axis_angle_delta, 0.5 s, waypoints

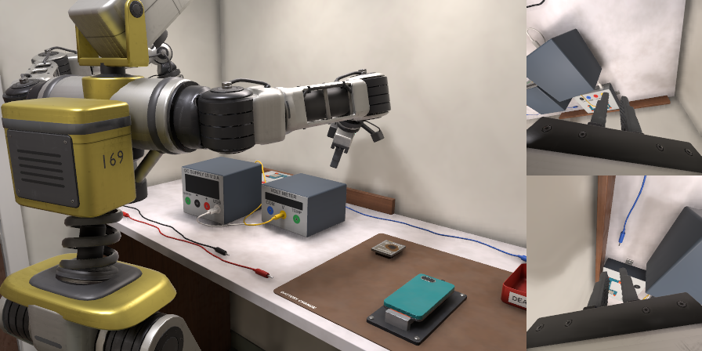R 644 -230 142, 32 34 -89, -93 -6 -36, 20. L 553 205 242, 22 -27 -94, 78 62 1, 21. Base. Camera -564 -571 435, 87 41 -26, 43 -90 0

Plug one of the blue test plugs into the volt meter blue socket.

right position: 1.4 -0.8 -9.2; rotation: 0.48 0.34 -0.81 27.2
left position: 0.0 0.0 0.0
base: 0.0 0.0 0.0
